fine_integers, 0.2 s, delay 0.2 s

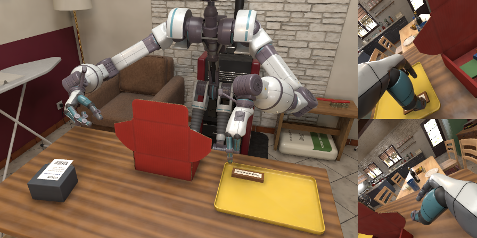R 864 -289 205, 19 89 -42, 98 -21 0, 19, tips 21 30 154, 23 86 155, 9 54 93. L 784 243 112, 0 0 -100, -100 0 0, 46, tips 22 -13 153, 22 -104 155, 9 -55 93. Base. Camera 1627 307 699, -84 -27 -48, -30 95 -1
86400,-28943,20484,-17073,-13796,-10959,1929,2130,3023,15351,2254,8552,15452,858,5433,9312,78395,24274,11229,-22235,22191,19,4598,2170,-1282,15314,2161,-10385,15496,878,-5455,9262,0,0,0

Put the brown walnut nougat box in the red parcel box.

86396,-28918,20490,-17073,-13798,-10954,1964,2139,3010,15351,2250,8623,15452,854,5423,9312,78112,30795,6829,-22266,22211,-32,4596,2175,-1276,15310,2159,-10361,15495,880,-5410,9235,0,15,3
